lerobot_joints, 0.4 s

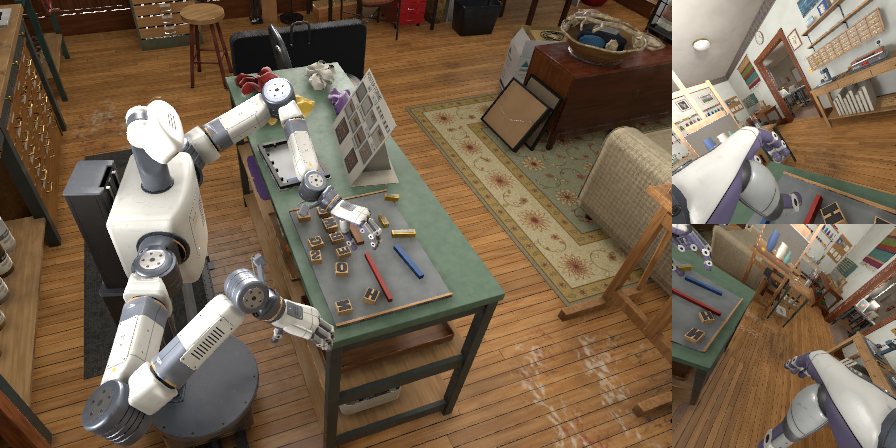R joints 91 94 -60 129 -92 84 -144, 403 -381 269, 0 0 -100, 100 0 0, 96, tips 15 -12 123, 21 106 124, 4 106 125, -13 107 122, -28 104 102. L joints 113 28 -117 112 24 -38 107, 587 -47 207, 34 -39 -86, -79 38 -49, 51, tips 15 -13 124, 24 -80 125, 7 -80 125, -10 -40 66, -22 -39 60. Torso joints 661. Base. Camera 403 -1016 1249, 7 71 -70, 100 -7 3
{"right_j1.pos": 91.0, "right_j2.pos": 94.5, "right_j3.pos": -60.2, "right_j4.pos": 129.3, "right_j5.pos": -91.9, "right_j6.pos": 83.6, "right_j7.pos": -144.3, "right_grip.pos": 100, "right_thumb_x.pos": 14.9, "right_thumb_y.pos": -12.1, "right_thumb_z.pos": 123.1, "right_index_x.pos": 21.1, "right_index_y.pos": 105.7, "right_index_z.pos": 124.2, "right_middle_x.pos": 4.0, "right_middle_y.pos": 106.3, "right_middle_z.pos": 125.3, "right_ring_x.pos": -12.5, "right_ring_y.pos": 106.7, "right_ring_z.pos": 121.6, "right_little_x.pos": -28.1, "right_little_y.pos": 104.4, "right_little_z.pos": 102.2, "left_j1.pos": 112.7, "left_j2.pos": 27.9, "left_j3.pos": -116.7, "left_j4.pos": 111.9, "left_j5.pos": 24.2, "left_j6.pos": -37.9, "left_j7.pos": 106.5, "left_grip.pos": 53, "left_thumb_x.pos": 14.5, "left_thumb_y.pos": -13.5, "left_thumb_z.pos": 124.3, "left_index_x.pos": 23.6, "left_index_y.pos": -79.7, "left_index_z.pos": 125.1, "left_middle_x.pos": 6.7, "left_middle_y.pos": -79.7, "left_middle_z.pos": 125.0, "left_ring_x.pos": -9.8, "left_ring_y.pos": -40.3, "left_ring_z.pos": 66.1, "left_little_x.pos": -21.6, "left_little_y.pos": -39.2, "left_little_z.pos": 59.7, "t1.pos": 660.9, "forward.pos": 0.0, "left.pos": 0.0, "turn_left.pos": 0.0}

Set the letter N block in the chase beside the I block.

{"right_j1.pos": 91.1, "right_j2.pos": 94.4, "right_j3.pos": -60.2, "right_j4.pos": 129.3, "right_j5.pos": -91.8, "right_j6.pos": 83.7, "right_j7.pos": -144.4, "right_grip.pos": 100, "right_thumb_x.pos": 14.9, "right_thumb_y.pos": -12.0, "right_thumb_z.pos": 123.1, "right_index_x.pos": 21.1, "right_index_y.pos": 105.6, "right_index_z.pos": 124.3, "right_middle_x.pos": 3.9, "right_middle_y.pos": 106.3, "right_middle_z.pos": 125.3, "right_ring_x.pos": -12.6, "right_ring_y.pos": 106.7, "right_ring_z.pos": 121.6, "right_little_x.pos": -28.1, "right_little_y.pos": 104.4, "right_little_z.pos": 102.2, "left_j1.pos": 108.0, "left_j2.pos": 22.7, "left_j3.pos": -110.0, "left_j4.pos": 110.5, "left_j5.pos": 48.2, "left_j6.pos": -54.2, "left_j7.pos": 90.1, "left_grip.pos": 53, "left_thumb_x.pos": 14.6, "left_thumb_y.pos": -13.3, "left_thumb_z.pos": 124.3, "left_index_x.pos": 23.5, "left_index_y.pos": -79.8, "left_index_z.pos": 125.1, "left_middle_x.pos": 6.7, "left_middle_y.pos": -79.4, "left_middle_z.pos": 125.0, "left_ring_x.pos": -9.9, "left_ring_y.pos": -40.4, "left_ring_z.pos": 65.5, "left_little_x.pos": -21.4, "left_little_y.pos": -39.2, "left_little_z.pos": 59.7, "t1.pos": 660.6, "forward.pos": 0.0, "left.pos": 0.0, "turn_left.pos": 0.0}
